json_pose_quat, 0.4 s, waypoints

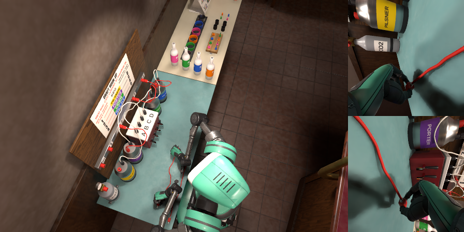R 343 -281 45, 3 -71 -70, 100 4 0, 5, tips 15 31 124, 16 59 125, 7 44 71, -10 40 63, -21 39 57. L 344 156 42, 0 66 -75, -100 -3 -3, 5, tips 15 -32 124, 19 -61 126, 6 -44 73, -10 -40 65, -21 -39 59. Base. Camera 109 279 1857, 17 -41 -89, -95 -32 -4
{"right": {"position": [0.343, -0.281, 0.045], "rotation": [0.277, 0.638, 0.667, -0.267], "gripper": 0.005, "thumb": [0.015, 0.031, 0.124], "index": [0.016, 0.059, 0.125], "middle": [0.007, 0.044, 0.071], "ring": [-0.010, 0.040, 0.063], "little": [-0.021, 0.039, 0.057]}, "left": {"position": [0.344, 0.156, 0.042], "rotation": [0.255, -0.676, 0.647, 0.245], "gripper": 0.005, "thumb": [0.015, -0.032, 0.124], "index": [0.019, -0.061, 0.126], "middle": [0.006, -0.044, 0.073], "ring": [-0.010, -0.040, 0.065], "little": [-0.021, -0.039, 0.059]}, "base": [0.000, 0.000, 0.000]}

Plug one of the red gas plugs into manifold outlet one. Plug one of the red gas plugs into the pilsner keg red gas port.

{"right": {"position": [0.377, -0.238, 0.126], "rotation": [0.302, 0.562, 0.729, -0.248], "gripper": 0.000, "thumb": [0.020, 0.067, 0.107], "index": [0.023, 0.024, 0.106], "middle": [0.007, 0.044, 0.067], "ring": [-0.010, 0.040, 0.059], "little": [-0.020, 0.039, 0.054]}, "left": {"position": [0.377, 0.143, 0.093], "rotation": [0.201, -0.739, 0.624, 0.154], "gripper": 0.000, "thumb": [0.022, -0.067, 0.108], "index": [0.022, -0.025, 0.105], "middle": [0.006, -0.044, 0.069], "ring": [-0.010, -0.040, 0.061], "little": [-0.020, -0.040, 0.056]}}
